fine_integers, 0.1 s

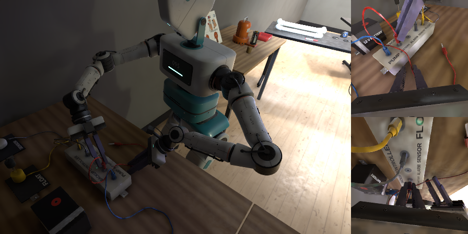R 560 103 89, -1 71 -71, -100 -1 0, 14. L 463 142 29, 60 -37 -70, -53 -85 0, 26. Base. Camera 701 661 762, -51 -58 -63, -79 61 7
56018,10254,8942,-17742,17505,7365,1438,46275,14217,2874,26159,-7436,10900,2638,0,0,0

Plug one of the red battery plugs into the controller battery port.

56025,10256,8840,-17761,17531,7351,0,46300,14207,2863,26166,-7438,10895,2637,-1,2,3
